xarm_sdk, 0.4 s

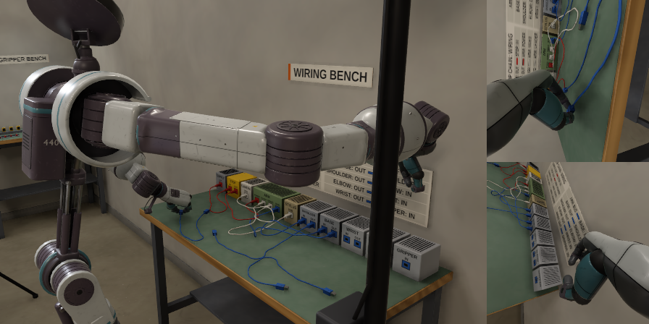R 763 -584 305, 15 -13 -98, 63 77 0, 14, tips 24 34 133, 26 83 136, 9 55 93. L 476 312 36, 37 60 -71, -86 51 -2, 1, tips 21 -43 152, 24 -74 154, 9 -56 79. Base. Camera -370 -1276 739, 58 77 -27, 80 -60 -2
right.set_servo_cartesian([762.7, -584.2, 304.6, -179.9, 11.4, 140.8])
right.set_gripper_position(103)
right.move_thumb(23.9, 33.8, 133.3)
right.move_index(25.7, 82.8, 135.6)
right.move_middle(8.7, 54.6, 92.6)
left.set_servo_cartesian([476.1, 311.7, 36.1, -178.5, 44.7, -119.3])
left.set_gripper_position(9)
left.move_thumb(21.1, -43.3, 152.4)
left.move_index(24.1, -74.1, 154.0)
left.move_middle(8.9, -55.9, 78.5)
base.move(0.0, 0.0, 0.0)

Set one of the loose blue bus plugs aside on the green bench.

right.set_servo_cartesian([762.3, -584.1, 304.8, -179.9, 11.4, 140.8])
right.set_gripper_position(100)
right.move_thumb(23.9, 33.1, 133.3)
right.move_index(25.0, 82.1, 135.5)
right.move_middle(8.7, 54.6, 92.7)
left.set_servo_cartesian([478.0, 311.3, 34.4, -178.6, 45.1, -118.9])
left.set_gripper_position(2)
left.move_thumb(23.0, -55.4, 148.6)
left.move_index(25.9, -63.4, 151.0)
left.move_middle(8.9, -55.9, 79.0)
